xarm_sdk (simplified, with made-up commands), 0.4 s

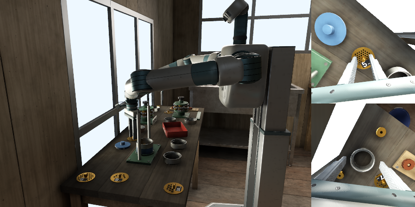R 570 -737 858, -1 0 -100, -96 -26 1, 106. L 622 -71 818, 0 1 -100, 61 -79 -1, 38. Base. Camera 324 1200 1323, 12 -97 -23, -99 -12 -1
right.set_servo_cartesian([569.7, -737.4, 857.7, 179.7, 0.1, -74.7])
right.set_gripper_position(707)
left.set_servo_cartesian([621.7, -71.0, 817.9, -179.6, 0.0, 37.7])
left.set_gripper_position(251)
base.move(0.0, 0.0, 0.0)

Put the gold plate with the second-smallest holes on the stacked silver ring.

right.set_servo_cartesian([569.7, -737.3, 857.8, 179.7, 0.1, -74.8])
left.set_servo_cartesian([620.9, -70.9, 817.8, -180.0, -0.2, 37.7])
left.set_gripper_position(0)
base.move(-0.1, -0.1, 0.0)
